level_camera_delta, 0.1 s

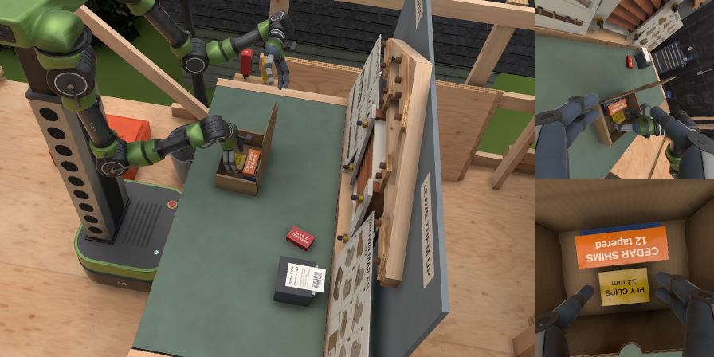R -20 1415 1140, 27 96 -6, -23 0 -97, 84, tips 0 -51 145, 12 50 147, -12 51 146. L 109 1192 1304, 11 55 -83, -52 -68 -52, 69, tips 0 44 146, 12 -43 146, -12 -42 146. Base. Camera 1472, 5 80 60, 100 -6 0

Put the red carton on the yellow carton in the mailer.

R498444491496496496514t500494500i500507500m500507500 L500500500500500500501t500500500i500499500m500500500 B500500500
